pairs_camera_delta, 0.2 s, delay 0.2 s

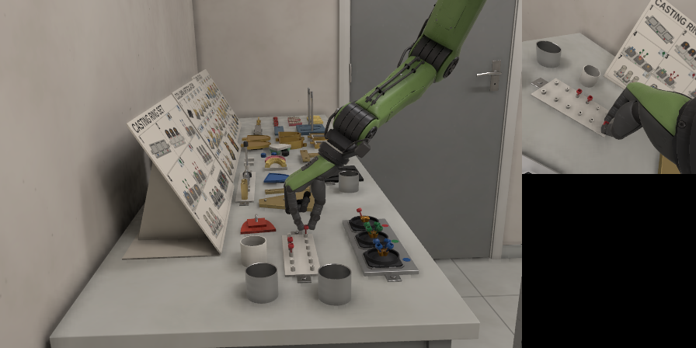R 90 100 954, 5 97 22, -100 5 1, 0, tips 15 36 125, 16 56 126, 7 44 73, -10 40 65. Base. Camera 406, -4 -96 -28

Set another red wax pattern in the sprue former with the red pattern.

position x=+23 y=-42 z=-10 rotation rx=+4.4 ry=-0.4 rz=-1.5 thumb thumb_x=+1 thumb_y=+10 thumb_z=-3 index index_x=+2 index_y=-9 index_z=-3 middle middle_x=+0 middle_y=+0 middle_z=-4 ring ring_x=+0 ring_y=+0 ring_z=-4 | base forward=+0 left=+0 turn_left=+0.0
